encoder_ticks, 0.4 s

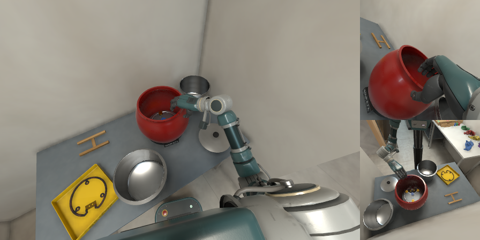R joints 8 21 -3 115 58 -69 -38, 510 -94 298, 29 26 -92, 55 74 38, 52, tips 15 13 124, 21 81 125, 4 80 125, -12 81 122, -28 83 109. Torso joints 858. Base. Head -12 56. Camera 122 -18 817, 55 -11 -83, -21 -98 0
2143,2290,2010,3351,2708,1259,1614,52,15,13,124,21,81,125,4,80,125,-12,81,122,-28,83,109,858,0,0,2048,1912,2685

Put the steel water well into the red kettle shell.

2163,2320,1982,3406,2826,1161,1586,38,16,26,123,21,73,125,4,76,125,-12,79,122,-28,81,109,857,0,0,2048,1912,2685
